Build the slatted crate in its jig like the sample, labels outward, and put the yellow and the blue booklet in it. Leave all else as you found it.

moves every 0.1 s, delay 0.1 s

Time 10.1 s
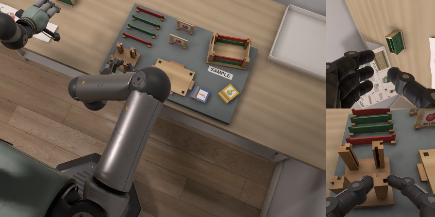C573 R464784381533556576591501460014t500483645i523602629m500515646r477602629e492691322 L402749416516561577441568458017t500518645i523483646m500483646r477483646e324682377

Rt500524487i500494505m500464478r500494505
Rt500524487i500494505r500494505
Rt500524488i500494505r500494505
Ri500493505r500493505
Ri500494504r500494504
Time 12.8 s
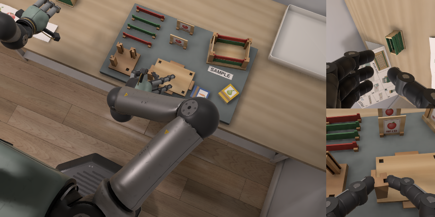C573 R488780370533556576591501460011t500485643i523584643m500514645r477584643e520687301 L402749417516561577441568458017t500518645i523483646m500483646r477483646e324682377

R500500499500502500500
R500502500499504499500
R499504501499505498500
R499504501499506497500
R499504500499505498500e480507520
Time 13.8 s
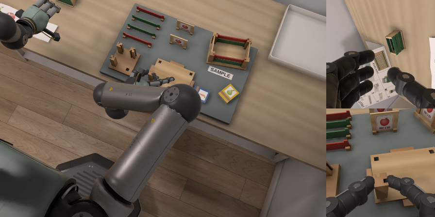C573 R488784371542556572587497451011t500485643i523584643m500514645r477584643e510692311 L402749416516561577441568458017t500518645i523483646m500483646r477483646e324682377

R500503498
hold
R500500498
hold
hold
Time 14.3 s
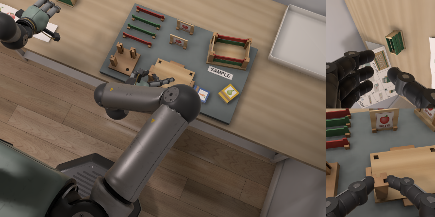C573 R488785371542556572587497451011t500485643i523584643m500514645r477584643e510693312 L402749416516561577441568458017t500518645i523483646m500483646r477483646e324682377

Rt500512495m500480491
Rt500501500m500499500
Rt500499500m500501500
hold
Rt500499499m500500499
Rt500499500
Rt500497500m500502500
Rt500497500
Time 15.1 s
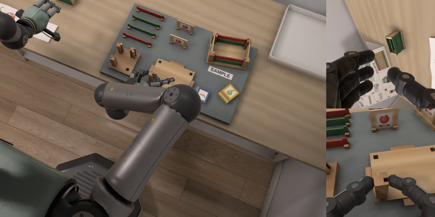C573 R488786371542556572587497451016t500483644i523584643m500516646r477584643e511693312 L402749417516561577441568458017t500518645i523483646m500483646r477483646e324682377

Rt500497500m500502500
Ri500508495m500503500r500508495
Rt500498501i500511493r500511493
Rt500498501i500511492m500502501r500511492
Rt500498501i500509493r500509493
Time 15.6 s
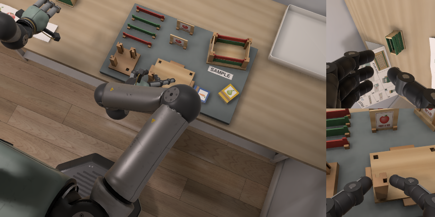C573 R488786371542556572587497451022t500479644i523590639m500520646r477590639e511693312 L402749417516561577441568458017t500518645i523483646m500483646r477483646e324682377

Ri500508493m500501501r500508493
Ri500507494r500507494
R499494499i500505496r500505496
R499484498
R496477503501499500500
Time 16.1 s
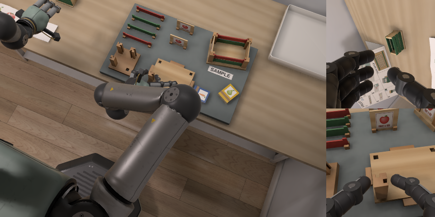C573 R488785371542556572587497451025t500478645i523601630m500521647r477601630e511692312 L402749417516561577441568458017t500518645i523483646m500483646r477483646e324682377

R490477513501498500500
R483480524501497500500
R477485533502497501500
R475491537502496501500
R475495536502495501500
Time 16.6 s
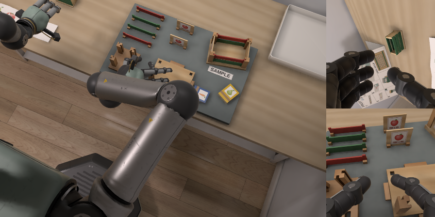C573 R481774381539554574589499454025t500478645i523603629m500521647r477603629e508686312 L402749416516561577441568458017t500518645i523483646m500483646r477483646e324682377

R479498530502496501500t500499500
R485503520502497501500
R491505510
R497503503
hold
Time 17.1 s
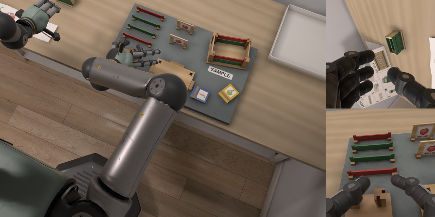C573 R471774396534553578591501459026t500477645i523602629m500521647r477602629e502688317 L402749417516561577441568458017t500518645i523483646m500483646r477483646e324682377

hold
R499506496
R498513496
R498517497
R499516498t500501500m500498500e495508504
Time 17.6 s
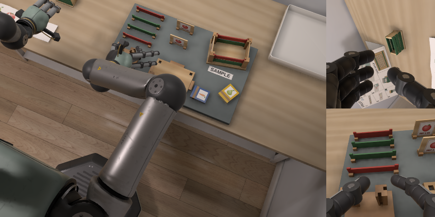C573 R470778395534553578591501460026t500477645i523602629m500521647r477602629e501691318 L402749416516561577441568458017t500518645i523483646m500483646r477483646e324682377

R500514498t500504500m500495500
R500510498m500495500
R500505498t500504500m500494500
Rt500504500
Rt500504500
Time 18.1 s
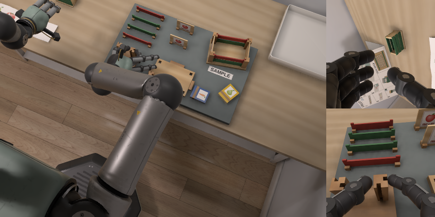C573 R470785395534553578591501460018t500480645i523602629m500516647r477602629e500694319 L402749417516561577441568458017t500518645i523483646m500483646r477483646e324682377

Rt500506498i500499501m500489496r500499501
Rt500515493i500496504m500474487r500496504
Rt500524488i500494505m500463477r500494505
Rt500524487i500493506m500463476r500493506
Rt500525488i500492506r500492506
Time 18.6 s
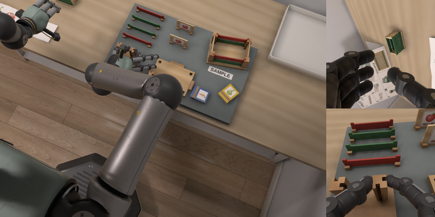C573 R470785395534553578592501460011t500484644i523599632m500513646r477599632e500694319 L402749417516561577441568458017t500518645i523483646m500483646r477483646e324682377

Ri500494504r500494504
Rt500524488m500463477
Ri500495503r500495503
Ri500494503r500494503
R500497498
R501487498i500494503r500494503
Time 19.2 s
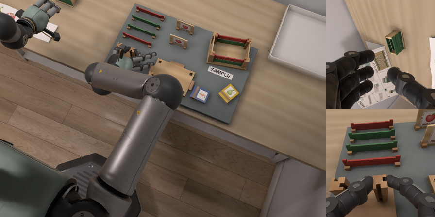C573 R470785395534553578591501460011t500484644i523586641m500513646r477586641e500694319 L402749417516561577441568458017t500518645i523483646m500483646r477483646e324682377

R505478497i500494503r500494503
R521479494
R538487490i500495502r500495502
R547495488e538489469
R547501488e543502464
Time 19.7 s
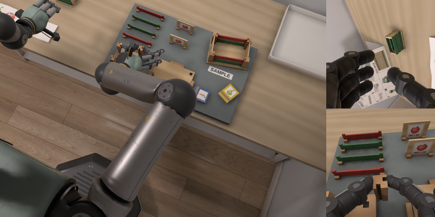C573 R482777393534553578591501460011t500484644i523578645m500513646r477578645e508687313 L402749417516561577441568458017t500518645i523483646m500483646r477483646e324682377

R537506491e536511468
R525510493e524513478
R510507496e510508491
Re502502498
R499499499
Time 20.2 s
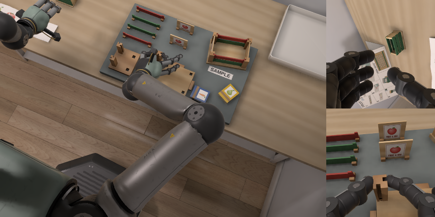C573 R496780389534553578591501460011t500484644i523577645m500513646r477577645e523690299 L402749416516561577440568458017t500518645i523483646m500483646r477483646e324682377

hold
hold
R500501500500501500500e500506501
R500503500e502511501
R501505500500502499500e501514502
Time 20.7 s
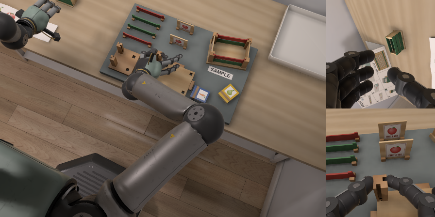C573 R496781390535553578591501459011t500484644i523577645m500513646r477577645e523691299 L402749416516561577440568458017t500518645i523483646m500483646r477483646e324682377

R501504500500502499500e500512501
R500504500e500508501
R500504499
R500504499
R500504499
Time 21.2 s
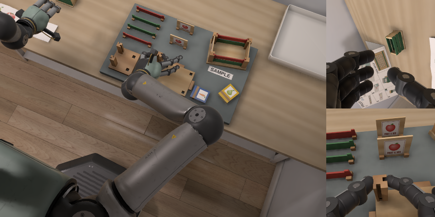C573 R497784390536553577590500457011t500484644i523577645m500513646r477577645e524696299 L402749416516561577440568458017t500518645i523483646m500483646r477483646e324682377

R500504499
R500504499
hold
hold
Rt500518492m500471484
